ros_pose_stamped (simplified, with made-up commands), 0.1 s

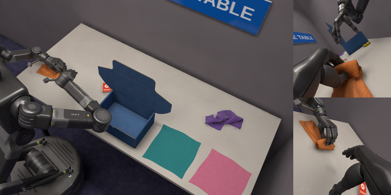R 355 -4 923, 9 10 -99, 67 73 14, 96, tips 15 -12 123, 21 106 124, 4 107 125, -13 107 122, -28 104 102. L 395 155 836, 14 -71 -70, -13 68 -72, 8, tips 16 -38 122, 21 -61 125, 4 -62 125, -13 -58 122, -28 -59 109. Base. Camera -155 -1068 2297, 45 39 -81, 69 -72 4
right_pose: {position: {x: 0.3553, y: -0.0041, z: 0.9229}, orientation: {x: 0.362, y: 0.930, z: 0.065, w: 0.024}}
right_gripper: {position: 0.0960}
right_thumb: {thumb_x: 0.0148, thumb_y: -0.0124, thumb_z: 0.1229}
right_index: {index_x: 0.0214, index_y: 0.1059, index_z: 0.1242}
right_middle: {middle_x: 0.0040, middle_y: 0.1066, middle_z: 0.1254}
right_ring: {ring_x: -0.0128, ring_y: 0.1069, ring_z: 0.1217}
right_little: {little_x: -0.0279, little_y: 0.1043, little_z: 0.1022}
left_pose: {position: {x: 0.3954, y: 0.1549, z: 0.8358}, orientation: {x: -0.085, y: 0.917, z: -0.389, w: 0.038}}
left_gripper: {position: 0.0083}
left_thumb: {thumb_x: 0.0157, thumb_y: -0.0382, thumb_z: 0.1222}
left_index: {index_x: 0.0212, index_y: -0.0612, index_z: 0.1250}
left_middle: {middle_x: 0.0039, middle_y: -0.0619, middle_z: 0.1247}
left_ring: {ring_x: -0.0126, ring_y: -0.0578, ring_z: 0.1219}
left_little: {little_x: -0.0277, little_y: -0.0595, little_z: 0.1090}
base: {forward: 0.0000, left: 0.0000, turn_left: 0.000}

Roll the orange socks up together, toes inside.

right_pose: {position: {x: 0.3556, y: -0.0042, z: 0.9228}, orientation: {x: 0.362, y: 0.930, z: 0.065, w: 0.024}}
right_thumb: {thumb_x: 0.0149, thumb_y: -0.0118, thumb_z: 0.1232}
right_index: {index_x: 0.0214, index_y: 0.1059, index_z: 0.1244}
right_ring: {ring_x: -0.0127, ring_y: 0.1073, ring_z: 0.1217}
right_little: {little_x: -0.0277, little_y: 0.1044, little_z: 0.1025}
left_pose: {position: {x: 0.3945, y: 0.1566, z: 0.8359}, orientation: {x: -0.083, y: 0.925, z: -0.368, w: 0.032}}
left_gripper: {position: 0.0000}
left_thumb: {thumb_x: 0.0161, thumb_y: -0.0417, thumb_z: 0.1214}
left_index: {index_x: 0.0209, index_y: -0.0565, index_z: 0.1236}
left_middle: {middle_x: 0.0040, middle_y: -0.0602, middle_z: 0.1240}
left_ring: {ring_x: -0.0125, ring_y: -0.0583, ring_z: 0.1217}
base: {forward: 0.0000, left: 0.0001, turn_left: 0.000}
